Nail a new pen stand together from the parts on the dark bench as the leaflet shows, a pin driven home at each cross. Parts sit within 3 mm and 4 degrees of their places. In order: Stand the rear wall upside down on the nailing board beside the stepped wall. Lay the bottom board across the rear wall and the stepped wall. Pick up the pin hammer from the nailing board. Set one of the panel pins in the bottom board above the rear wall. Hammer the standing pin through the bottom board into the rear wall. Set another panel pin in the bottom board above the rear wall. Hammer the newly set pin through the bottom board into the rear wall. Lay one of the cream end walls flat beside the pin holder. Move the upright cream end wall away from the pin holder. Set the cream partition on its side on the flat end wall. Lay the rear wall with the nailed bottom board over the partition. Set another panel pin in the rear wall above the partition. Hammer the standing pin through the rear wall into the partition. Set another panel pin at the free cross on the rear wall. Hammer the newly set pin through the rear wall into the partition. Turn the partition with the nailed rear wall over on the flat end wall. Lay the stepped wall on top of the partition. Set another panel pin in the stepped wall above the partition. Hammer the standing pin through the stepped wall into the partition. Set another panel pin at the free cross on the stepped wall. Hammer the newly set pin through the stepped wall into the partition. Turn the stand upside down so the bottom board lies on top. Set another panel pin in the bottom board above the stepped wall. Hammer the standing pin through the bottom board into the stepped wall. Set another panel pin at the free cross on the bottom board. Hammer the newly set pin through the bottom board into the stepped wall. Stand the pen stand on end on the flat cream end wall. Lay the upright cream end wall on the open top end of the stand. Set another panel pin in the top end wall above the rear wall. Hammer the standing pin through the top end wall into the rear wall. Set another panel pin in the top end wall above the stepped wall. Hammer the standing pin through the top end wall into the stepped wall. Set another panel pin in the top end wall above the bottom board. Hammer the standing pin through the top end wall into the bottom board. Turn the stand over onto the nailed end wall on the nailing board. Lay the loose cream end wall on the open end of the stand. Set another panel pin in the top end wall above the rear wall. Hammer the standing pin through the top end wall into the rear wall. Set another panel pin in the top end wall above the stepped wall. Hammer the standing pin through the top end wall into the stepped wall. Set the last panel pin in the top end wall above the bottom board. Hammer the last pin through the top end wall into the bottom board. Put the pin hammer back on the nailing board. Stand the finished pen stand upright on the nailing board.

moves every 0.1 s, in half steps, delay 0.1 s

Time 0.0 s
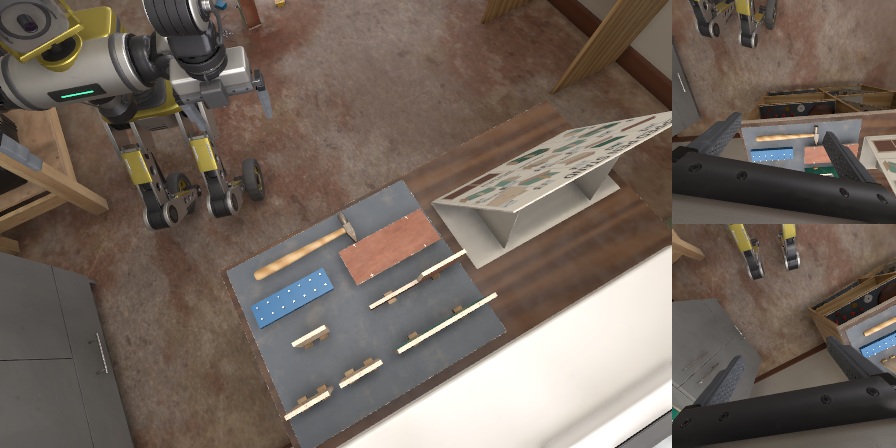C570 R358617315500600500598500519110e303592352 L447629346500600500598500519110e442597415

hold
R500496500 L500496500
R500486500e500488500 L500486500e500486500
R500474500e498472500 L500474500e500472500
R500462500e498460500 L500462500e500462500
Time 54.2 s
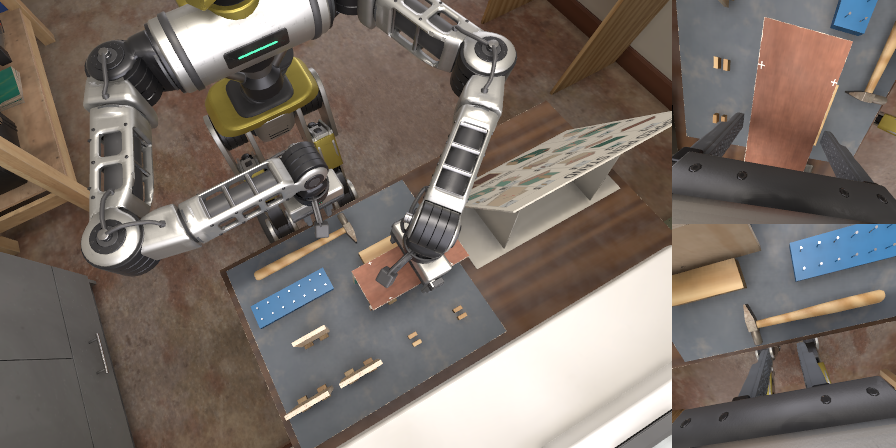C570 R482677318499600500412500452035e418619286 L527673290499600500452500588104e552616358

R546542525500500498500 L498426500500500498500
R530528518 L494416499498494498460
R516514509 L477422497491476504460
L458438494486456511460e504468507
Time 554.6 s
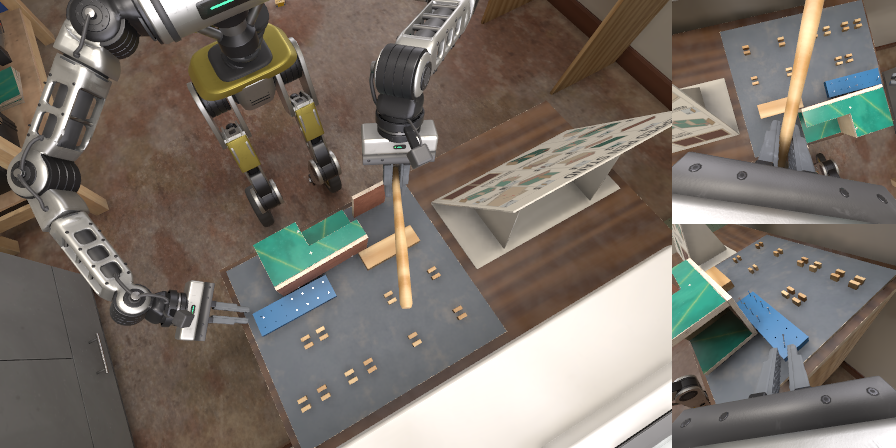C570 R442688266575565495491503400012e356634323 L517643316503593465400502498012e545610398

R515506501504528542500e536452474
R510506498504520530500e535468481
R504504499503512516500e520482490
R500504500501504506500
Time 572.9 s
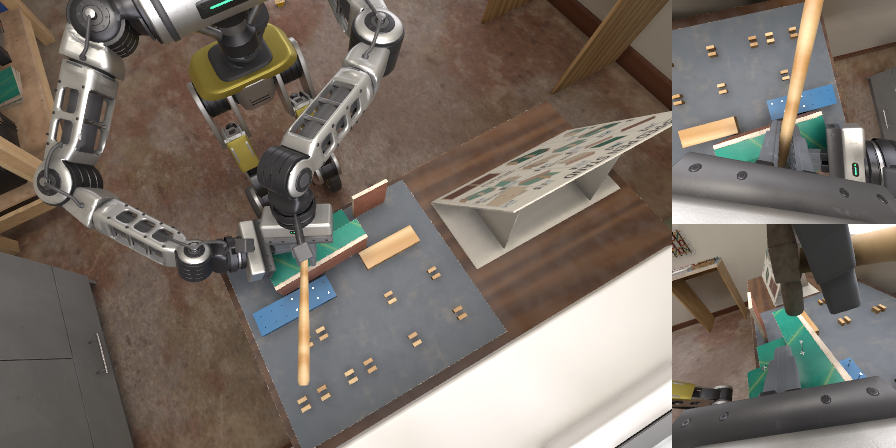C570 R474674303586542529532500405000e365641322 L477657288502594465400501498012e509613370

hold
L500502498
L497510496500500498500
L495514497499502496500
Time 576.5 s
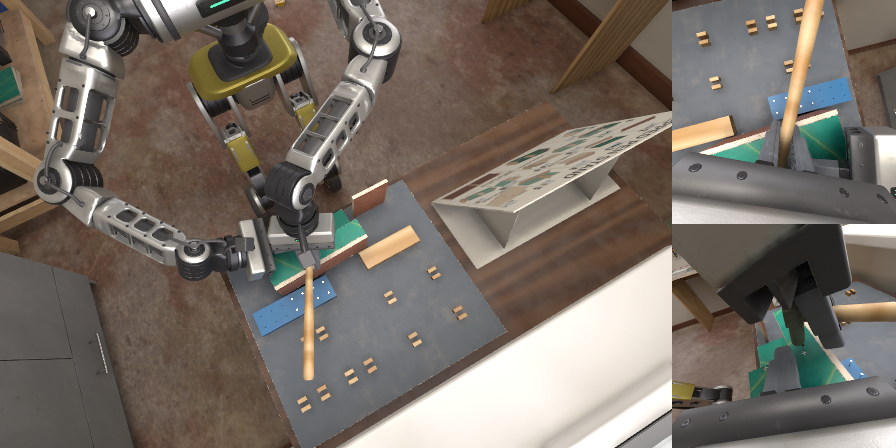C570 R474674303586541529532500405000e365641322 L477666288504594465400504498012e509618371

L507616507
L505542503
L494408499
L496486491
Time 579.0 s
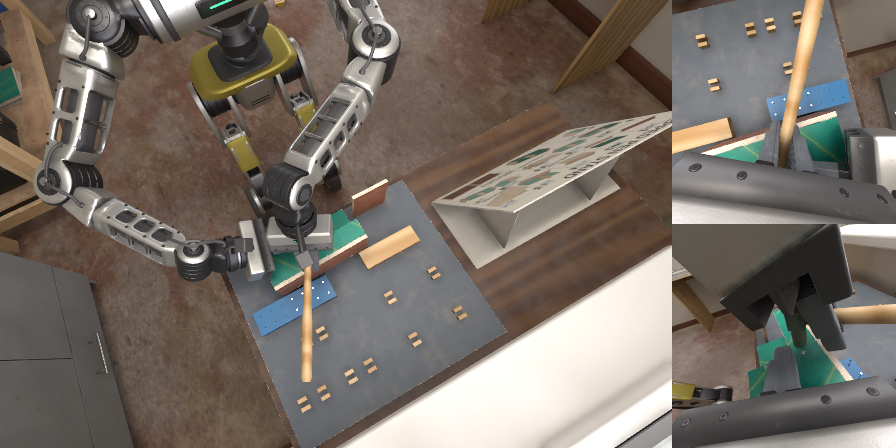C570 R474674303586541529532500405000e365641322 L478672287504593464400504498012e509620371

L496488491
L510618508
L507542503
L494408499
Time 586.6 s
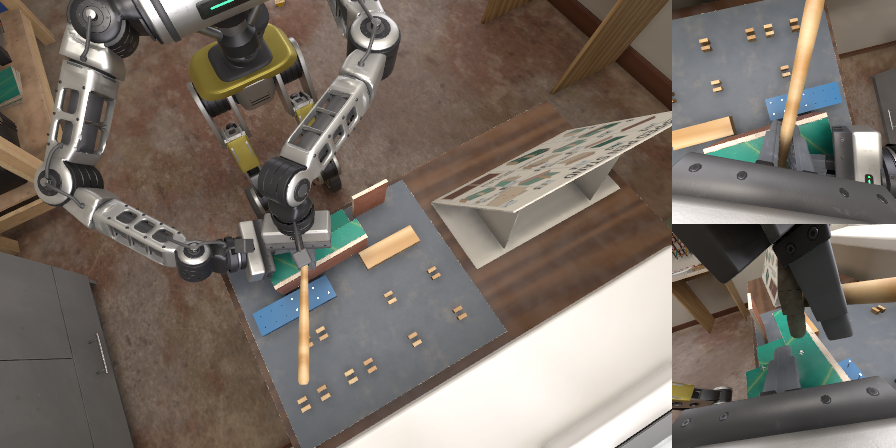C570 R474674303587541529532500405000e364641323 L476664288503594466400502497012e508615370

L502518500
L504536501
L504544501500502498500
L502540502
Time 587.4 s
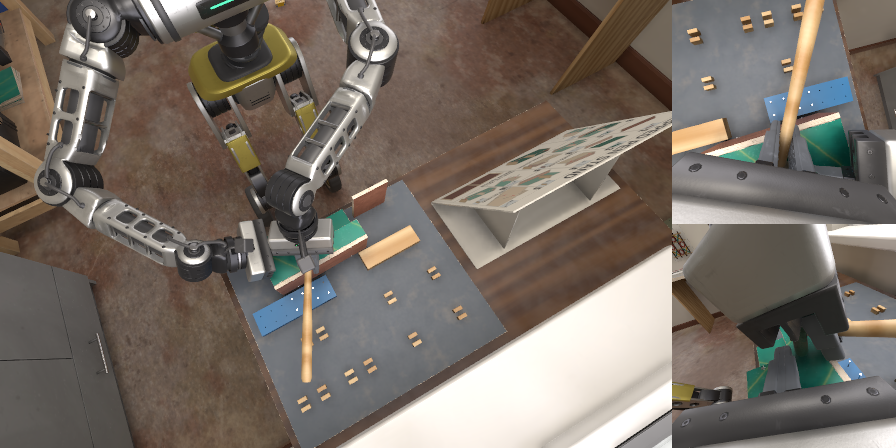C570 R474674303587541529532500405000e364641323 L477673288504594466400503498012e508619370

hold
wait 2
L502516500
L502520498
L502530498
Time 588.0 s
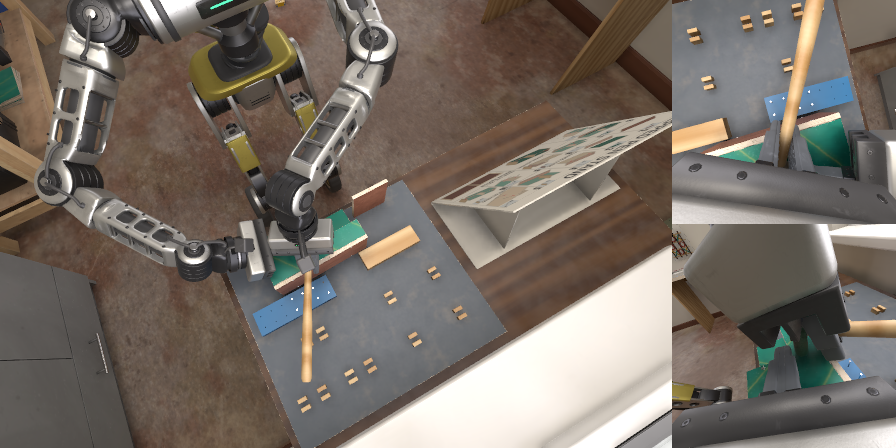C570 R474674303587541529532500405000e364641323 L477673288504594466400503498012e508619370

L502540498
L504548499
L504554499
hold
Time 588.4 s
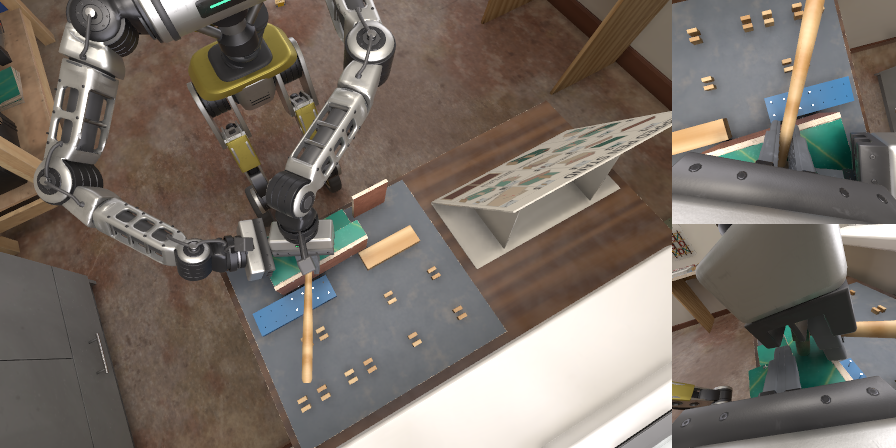C570 R474674303587541529532499405000e364641323 L477674287504594467400503498012e507620370

L502554498
hold
hold
hold
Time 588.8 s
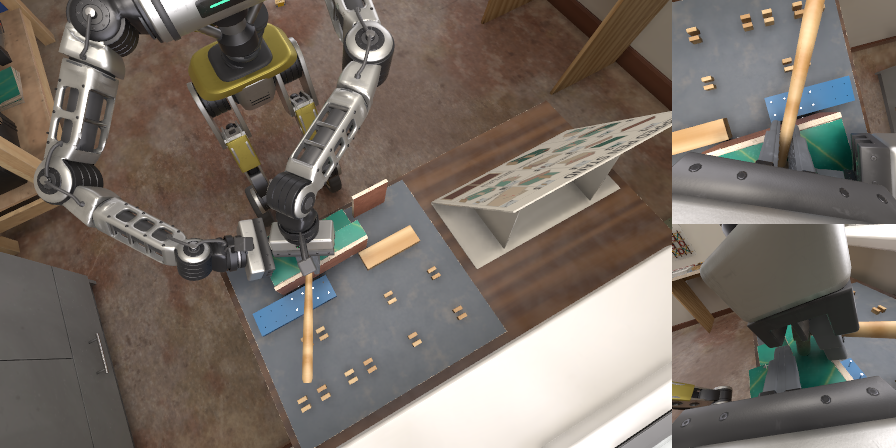C570 R474674303587541529532499405000e365641323 L477674287503594467400503498012e506620370

hold
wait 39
L502550500
L502538500
L500526500
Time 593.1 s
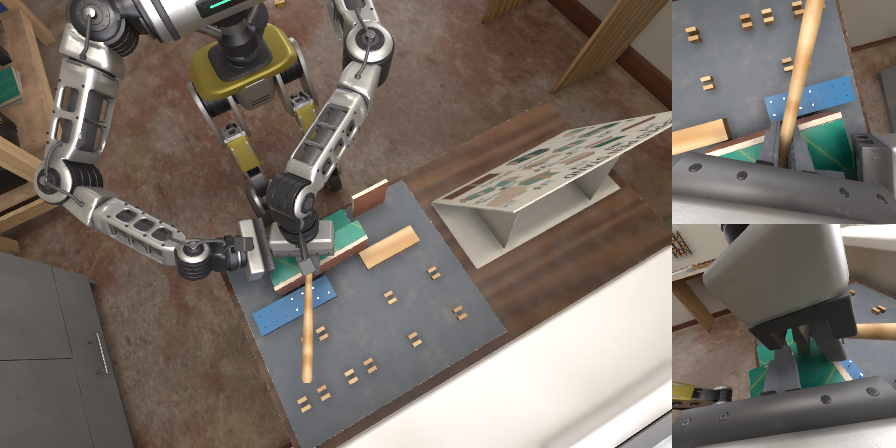C570 R474673303587541529532499405000e364641323 L477674287503594467400503498012e506620370

L500518498
L500512500
L500510500
hold
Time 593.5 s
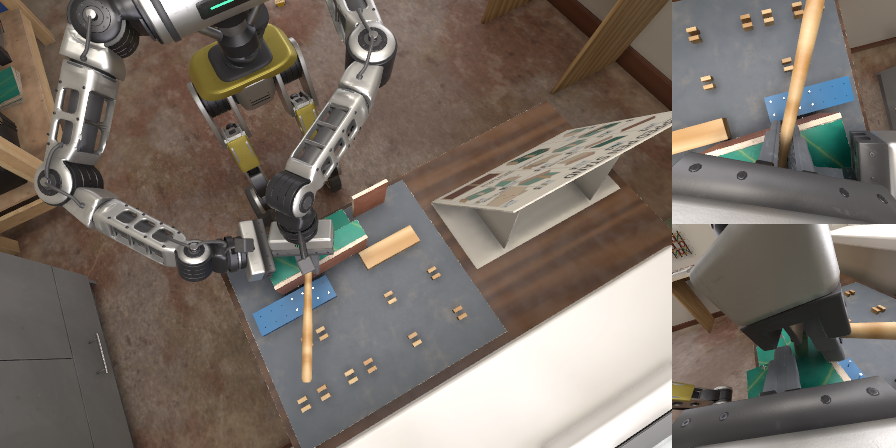C570 R474674303587541529532500405000e364641322 L477674288504594467400503498012e507620370

hold
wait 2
L502516500
L502520498
L502530498
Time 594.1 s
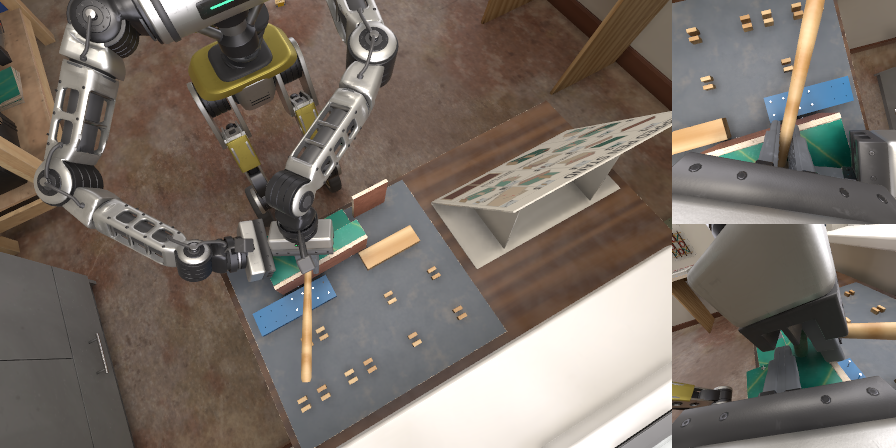C570 R474674303587541529532499405000e364641322 L477674288504594466400503498012e508620370

L502540498
L504548499
L504554499
hold
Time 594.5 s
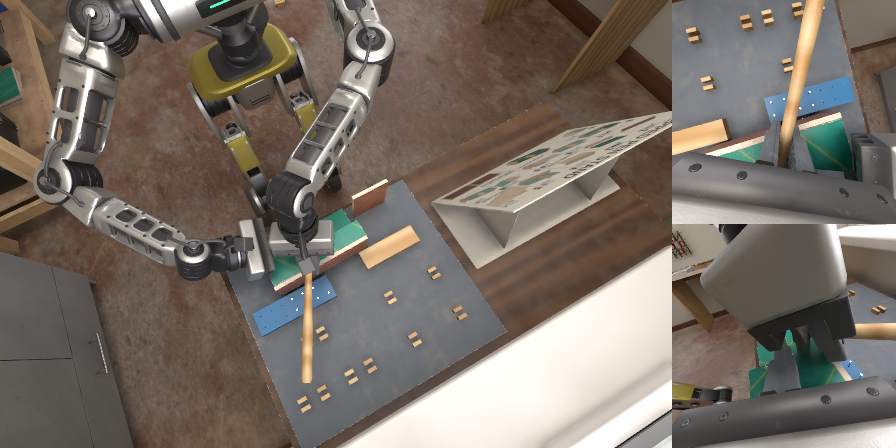C570 R474673303587541529532499405000e364641323 L477674287504594467400503498012e507620370

L502554500
hold
hold
hold
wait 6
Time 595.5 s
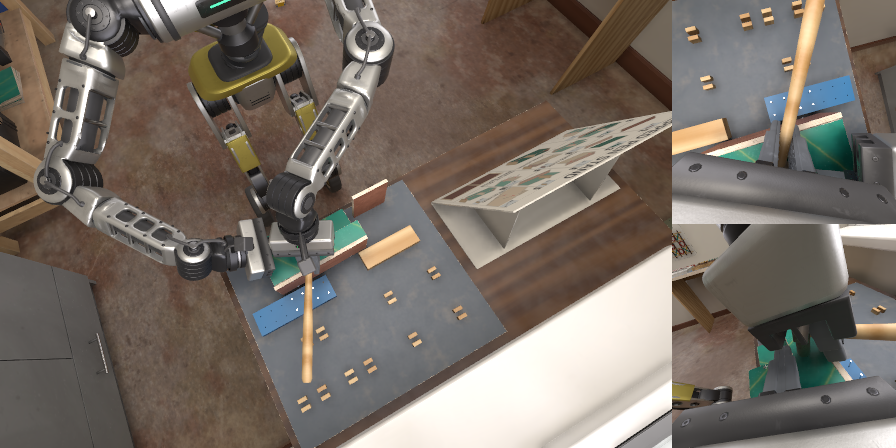C570 R474673303587541528532499405000e364641323 L477674287503594467400503498012e506620370

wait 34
L504550497
L502540498
L500528500
L500520500
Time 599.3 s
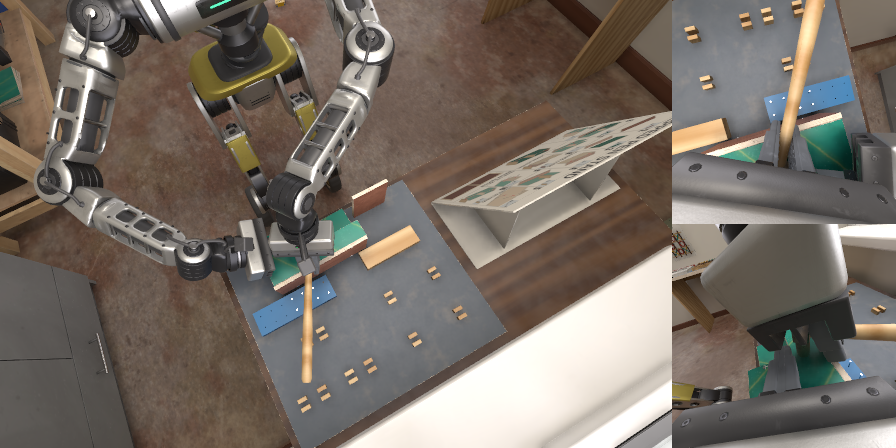C570 R474674303587541529532499405000e364641323 L477674287503594467400503498012e506620370

L500514500
L500512500
hold
hold
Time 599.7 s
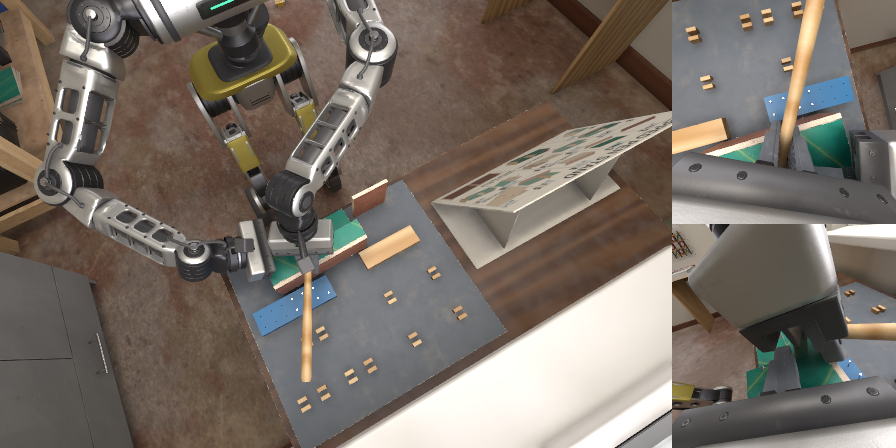C570 R474674303587541529532500405000e364641322 L477674288504594466400503498012e507620370

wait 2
L502516500
L502522498
L502530498
L502540500
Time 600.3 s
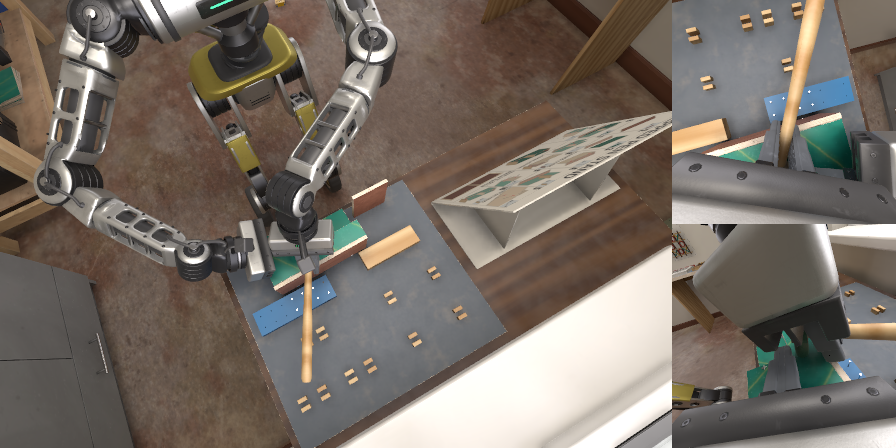C570 R474673303587541529532499405000e364641322 L477674287504594466400503498012e507620370

L504548499
L504554499
L504556497
hold
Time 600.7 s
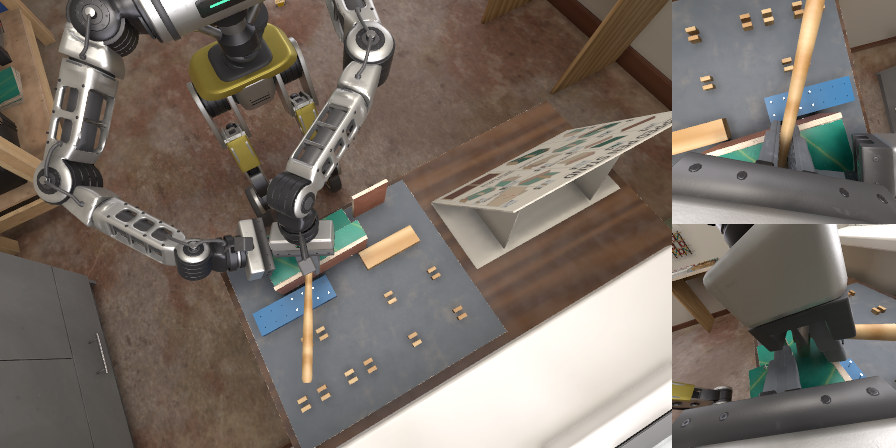C570 R474673303587541529532499405000e365641323 L477674287503594467400503498012e506620370

hold
hold
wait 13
L504552499
L502542500
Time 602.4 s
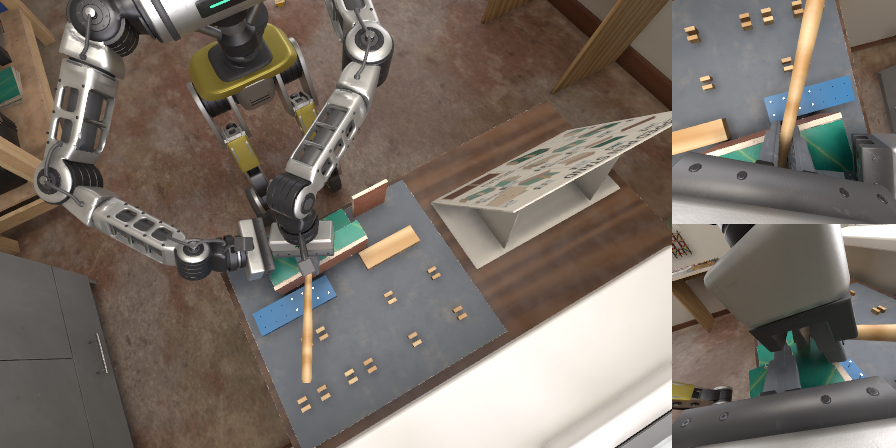C570 R474673303587541528532499405000e364641323 L477674287503594467400503498012e506620370

L502530500
L500522500
L500516500
L500514500
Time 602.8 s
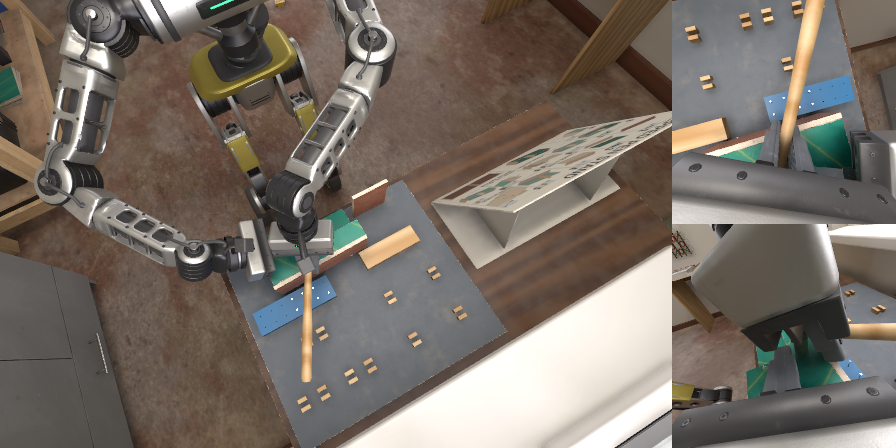C570 R474674303587541529532499405000e364641322 L477674288504594467400503498012e507620370

hold
hold
hold
hold
R493486493 L500492500
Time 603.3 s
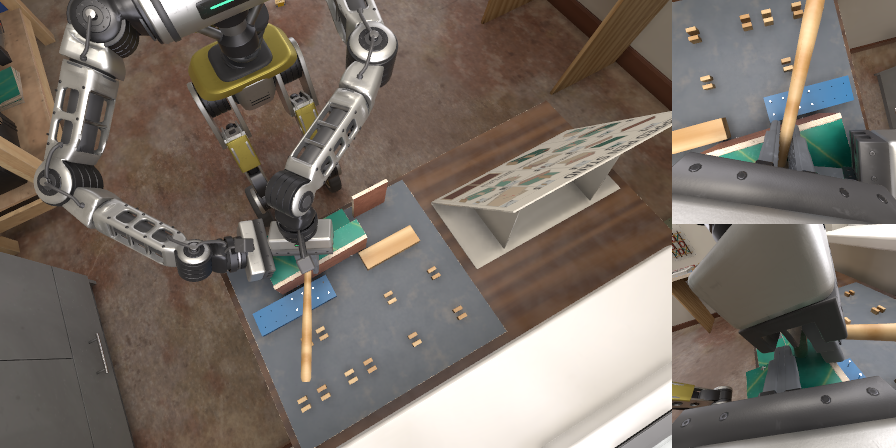C570 R474674303587541529532499405000e364641322 L477674288504594466400503498012e508620370

R481468487 L500466500
R458458476 L502428498
R445456470502502500540 L503406504
R463450481511506506540 L514402518500498500500
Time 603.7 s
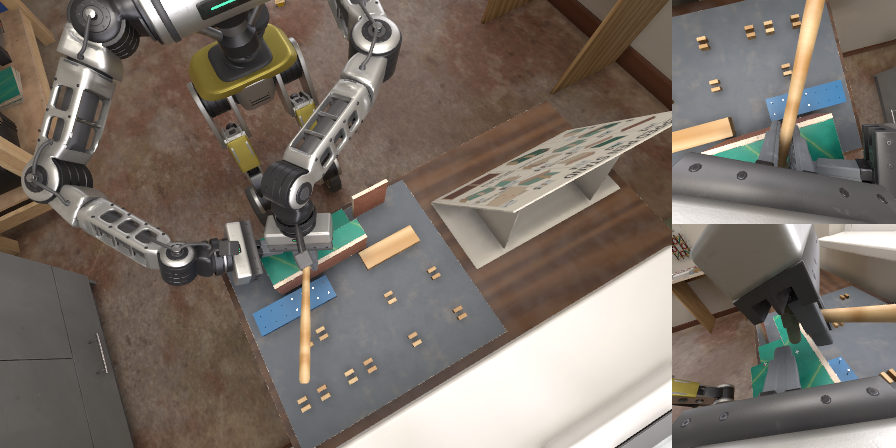C570 R468667299587541528531500405000e361638322 L477664288504594466400503498012e509616370

R495448497525510513540 L528414539500496500500
R511466504537514521540 L547436560500494500500
R510492500548520525531 L558458576502494500500
R510506498551524529500 L564468583502492500500
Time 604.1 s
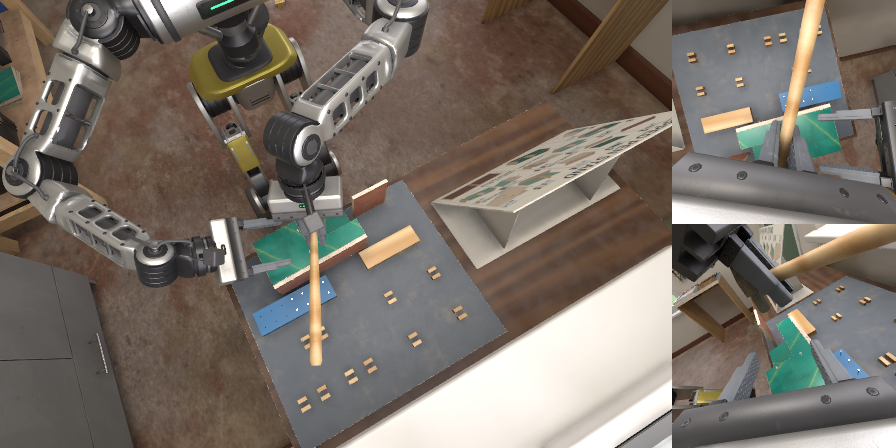C570 R466658298584545530522523405071e359632321 L484648297505594465400503495012e518607375

R510508500551526530500 L564472585502492502500
R510508498549528531500 L564474585502492502500
R510508498549528531500 L564474585502492500500
R510508498549530531500 L564472585502494500500
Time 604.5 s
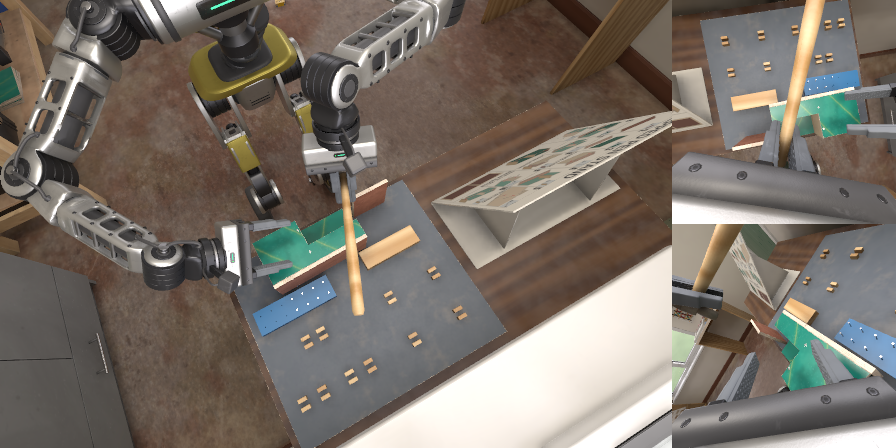C570 R468660297580551532495558419071e363629319 L497642315506594466401503489012e536605387

R510508498547530531500e518474490 L564472585500494500500
R510508500545532532500 L566474585500492500500
R510506498545532532500 L566474585502492500500
R508506498543534532500 L564472585502492500500
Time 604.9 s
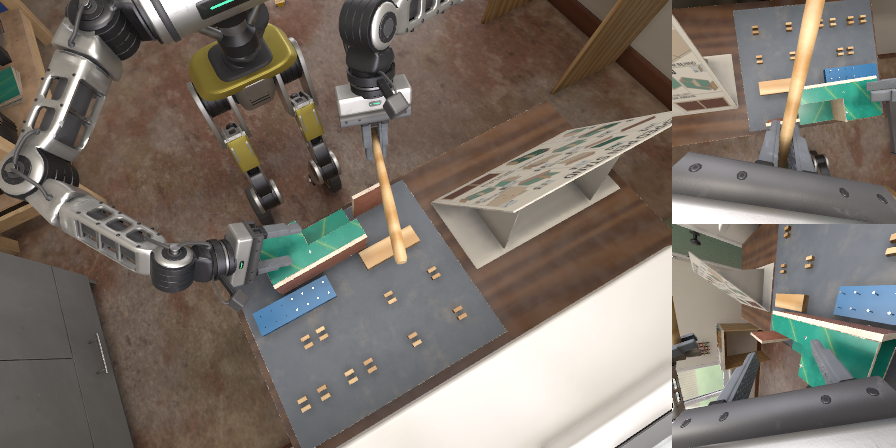C570 R470661297575558533463577448071e367624316 L511636333508594466401503484012e548603404

R508506498541536532500 L564472583502492500500
R508506498541536532500 L561474581502494502500
R510508498541536532500 L559476578502494502500
R509508496539538533500 L547480562500494500500
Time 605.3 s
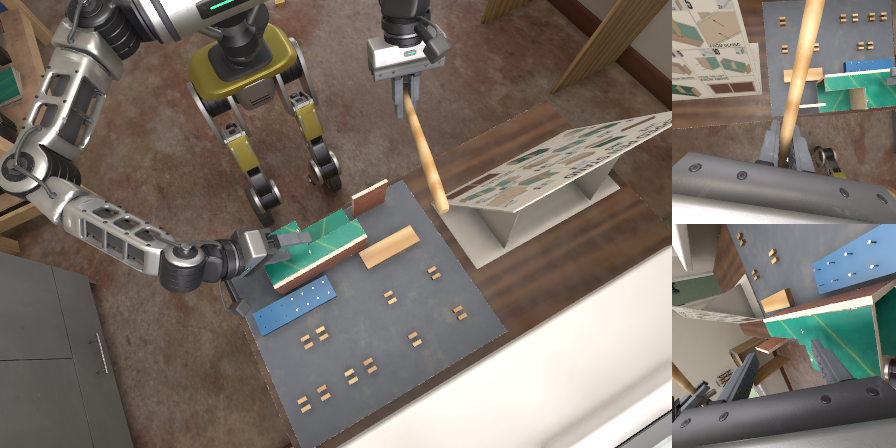C570 R472663297569564534436576486071e372620315 L524630351510594467402503479012e556603423

R508506498537540533500 L531486543
R507506496535542534500 L517492521
R507508496535542534500
R507508496533544534500
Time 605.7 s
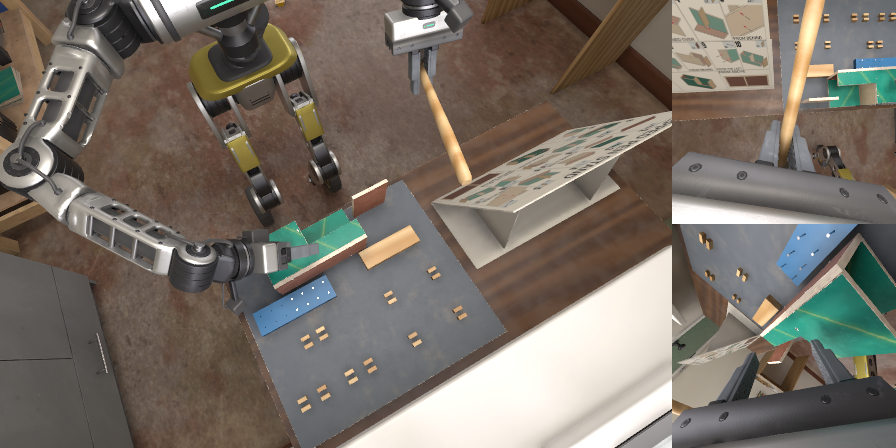C570 R474664296562571533422556526071e377615314 L530627358511594467403503477012e558604434

R508506498533544534500
R510504498531546532500
R507506496529546533500
R507506496527548533500
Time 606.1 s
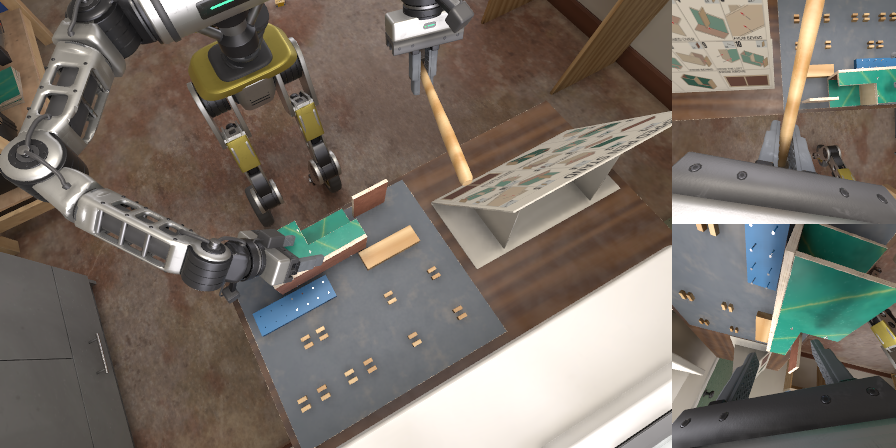C570 R476665296554578532426526562071e383610313 L530627358511594467403503477012e558604434

R508506498527546531500e535472501
R506504499521538524500
R504504497514530518500
R502502500508516511500
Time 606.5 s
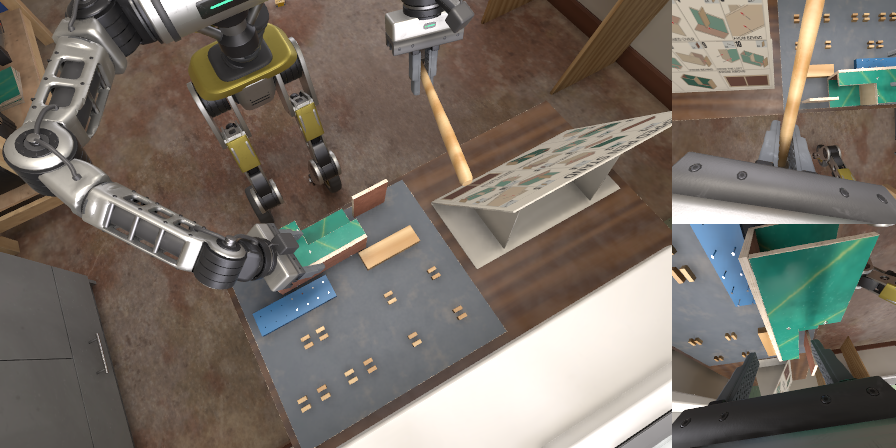C570 R477666295547583530446500584071e390605313 L530628358511594467403503477012e558604434

hold
hold
hold
R509520506498500500500
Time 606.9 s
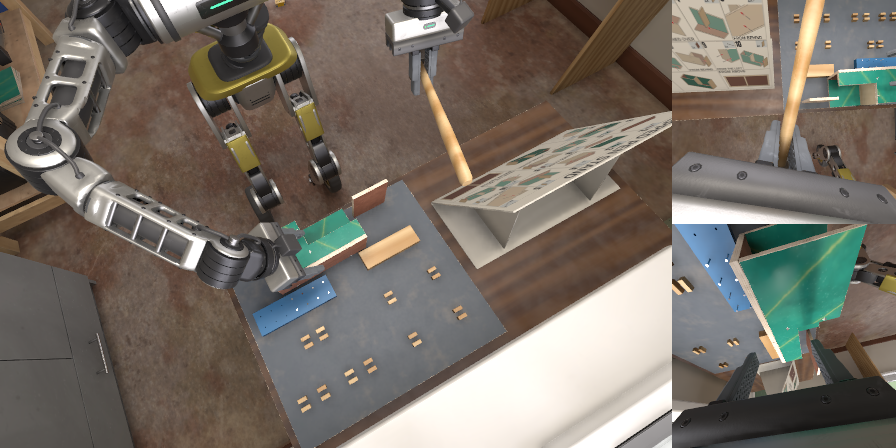C570 R477666295546584530450496587071e391604313 L530628358511594467403503477012e558604434

R519540514
R524552520
R524550518
R522544516
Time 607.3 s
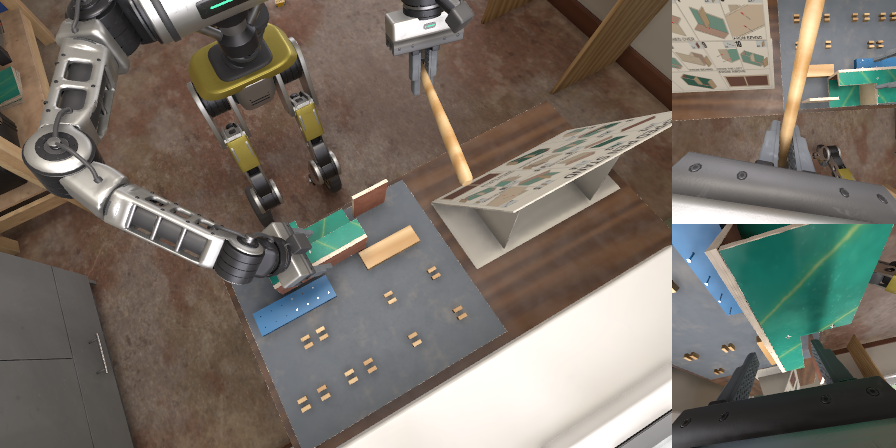C570 R481675298546584529450497587071e394607313 L530628358511594467403503477012e558604434

R519536513
R511520506498500500500
hold
R500500500
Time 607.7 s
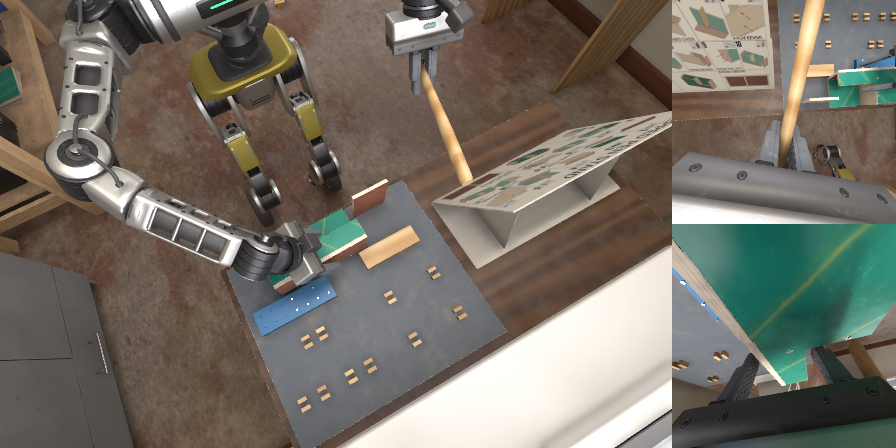C570 R485681300546584529450497587071e398611314 L530628358511594467403503477012e558604434

R500500500500500500460
R500500500500500500460
R500500502500500500460
R500500502500500500460
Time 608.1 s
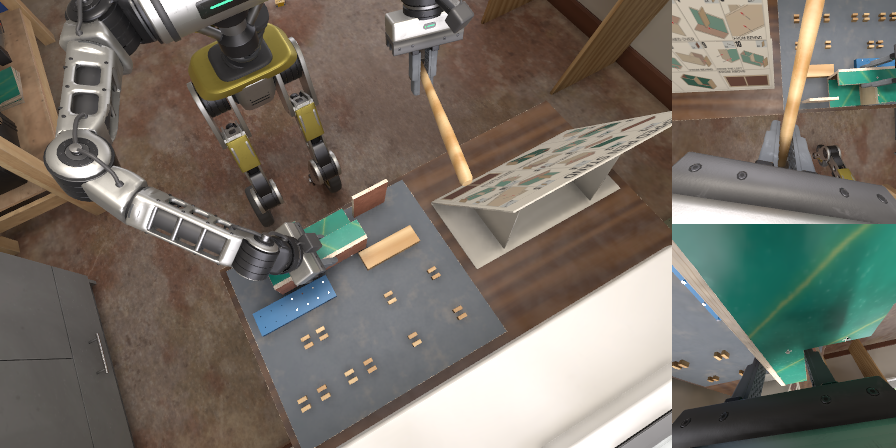C570 R485681300546584529450497587047e398611314 L530628358511594467403503477012e558604434

R500500500500500500460
R500500500502500500460
hold
R500500502500500500500
hold
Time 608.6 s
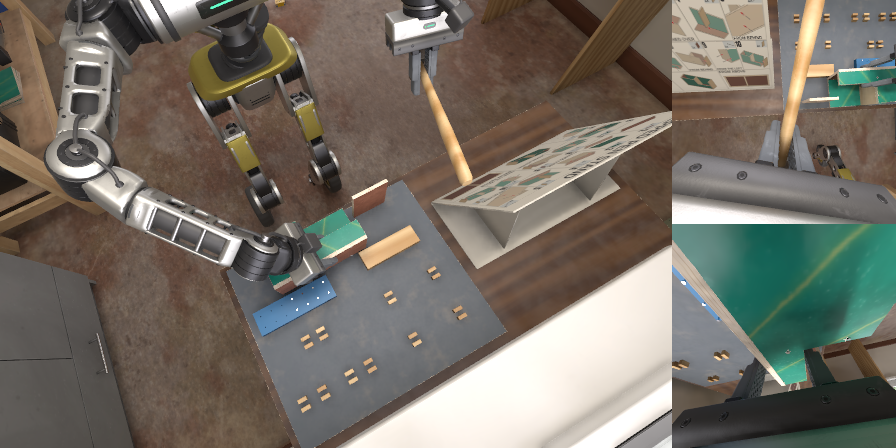C570 R485681300546584529450497587047e398612314 L530628358511594467403503477012e558604434

hold
R500500500
hold
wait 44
R500478500
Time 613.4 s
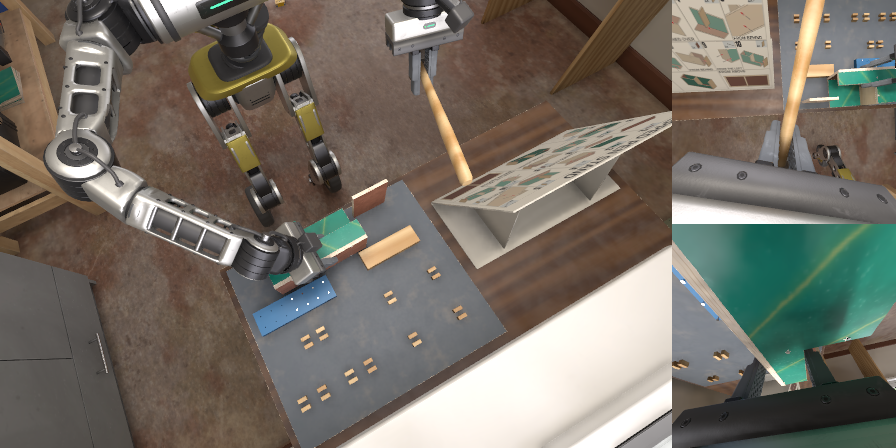C570 R485681300546584529450497587047e398611314 L530628358511594467403503477012e558604434

R500452500
R497420496500500498500
R493404495
R486396493
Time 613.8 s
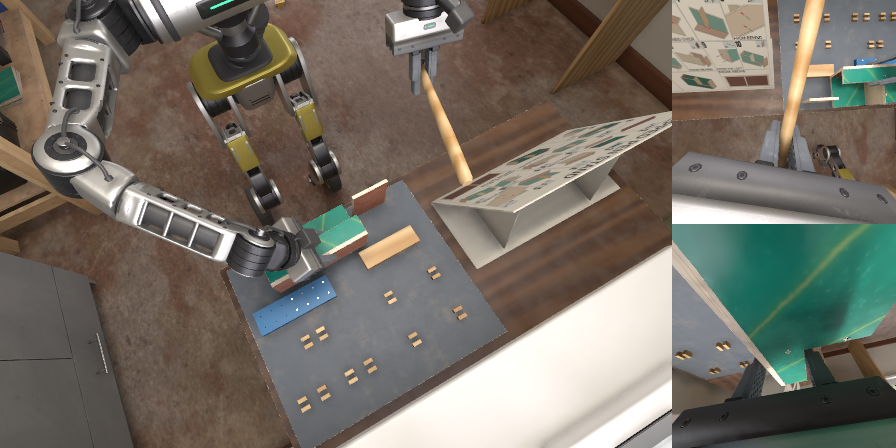C570 R484672300546584529450497587047e396607314 L530628358511594467403503477012e558604434

R482396491
R477396488
R477404488
R482426491
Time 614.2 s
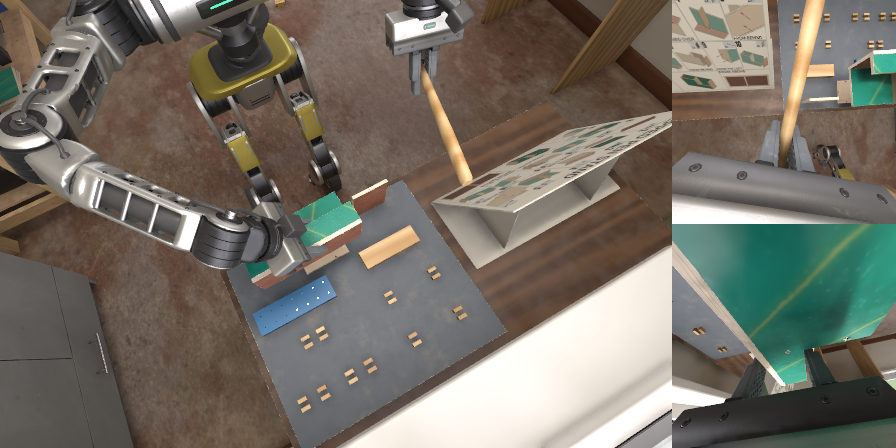C570 R481650298546584529450498587047e392596315 L530628358511594467403503477012e558604434

R489448494
R493472497
R498490498500502500500
hold
